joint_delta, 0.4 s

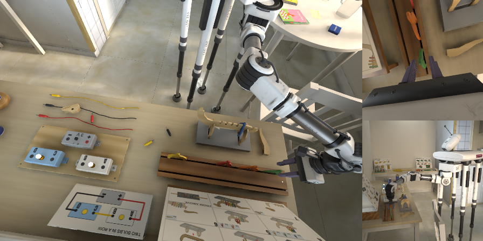R joints 44 99 -99 72 90 -101 -34, 818 -160 820, -17 -29 -94, -87 50 0, 32. Torso joints 529. Base. Camera 774 -615 1432, -41 25 -88, 38 92 8

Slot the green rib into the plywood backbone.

R500499494501501507501468 B500500500
